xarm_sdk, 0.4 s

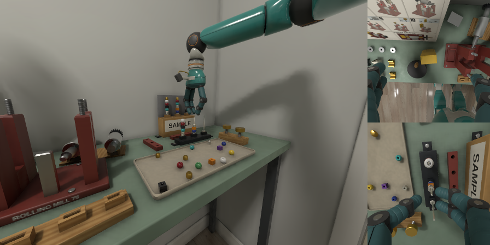R 539 -357 902, 0 1 -100, 100 -4 0, 20, tips 0 -19 145, 12 18 146, -12 18 146. L 509 225 1079, 0 0 -100, 0 -100 0, 126, tips 0 75 145, 12 -74 147, -12 -74 147. Base. Head -34 10. Camera 169 -52 943, 81 -55 -18, -56 -83 0
right.set_servo_cartesian([539.2, -356.7, 902.5, 179.8, -0.4, 88.0])
right.set_gripper_position(134)
right.move_thumb(0.0, -19.0, 145.2)
right.move_index(11.5, 18.0, 146.4)
right.move_middle(-11.5, 18.0, 146.3)
left.set_servo_cartesian([508.9, 225.4, 1079.5, 180.0, 0.0, 0.0])
left.set_gripper_position(850)
left.move_thumb(0.0, 75.1, 145.4)
left.move_index(11.5, -74.0, 146.6)
left.move_middle(-11.5, -74.0, 146.6)
base.move(0.0, 0.0, 0.0)
head.move(-34.3, 10.5)

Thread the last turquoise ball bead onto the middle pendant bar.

right.set_servo_cartesian([520.2, -338.4, 903.5, 179.9, -0.2, 71.2])
right.set_gripper_position(136)
right.move_thumb(0.0, -19.1, 145.2)
right.move_index(11.5, 17.9, 146.4)
right.move_middle(-11.5, 18.2, 146.3)
left.set_servo_cartesian([509.2, 225.3, 1079.2, 180.0, 0.0, 0.0])
